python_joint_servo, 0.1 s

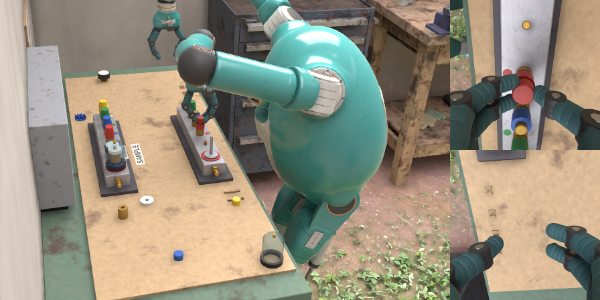R joints 136 88 -111 113 115 -83 35, 420 -299 201, 0 0 -100, 99 17 0, 43, tips 0 -31 145, 12 29 147, -12 29 147. L joints 118 40 -84 119 -76 78 112, 326 -7 120, 0 0 -100, 98 18 0, 13, tips 0 16 145, 12 -13 147, -12 -15 146. Torso joints 456. Base. Camera 444 1580 973, -11 -85 -52, -99 10 5
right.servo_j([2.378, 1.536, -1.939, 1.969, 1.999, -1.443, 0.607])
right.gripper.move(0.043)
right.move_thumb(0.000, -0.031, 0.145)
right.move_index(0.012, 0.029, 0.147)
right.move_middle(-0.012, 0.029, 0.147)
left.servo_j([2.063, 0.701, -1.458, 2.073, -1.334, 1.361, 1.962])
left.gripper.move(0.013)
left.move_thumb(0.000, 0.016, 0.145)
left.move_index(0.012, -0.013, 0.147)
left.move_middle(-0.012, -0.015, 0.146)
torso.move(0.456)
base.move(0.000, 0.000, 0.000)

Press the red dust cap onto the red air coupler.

right.servo_j([2.378, 1.536, -1.939, 1.968, 1.999, -1.443, 0.606])
left.servo_j([2.054, 0.696, -1.466, 2.075, -1.349, 1.354, 1.966])
left.gripper.move(0.000)
left.move_thumb(0.000, -0.022, 0.118)
left.move_index(0.012, 0.020, 0.127)
left.move_middle(-0.012, 0.017, 0.128)
